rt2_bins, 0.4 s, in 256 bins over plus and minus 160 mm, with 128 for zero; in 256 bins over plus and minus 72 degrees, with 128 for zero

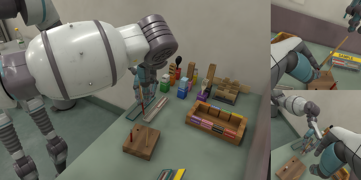R 631 266 317, 0 1 -100, -58 82 1, 15, tips 21 33 153, 23 83 155, 9 54 93. L 547 344 173, 36 -65 -67, -89 -46 -3, 0, tips 21 -46 153, 24 -70 155, 9 -55 81. Camera 976 -158 706, -56 59 -58, 73 68 0

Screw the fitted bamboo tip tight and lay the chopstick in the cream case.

0 136 124 132 128 128 131 222 128 128 128 128 128 128 128 128 128 122 164 133 156 139 123 255 128 130 128 128 126 128 128 128 128
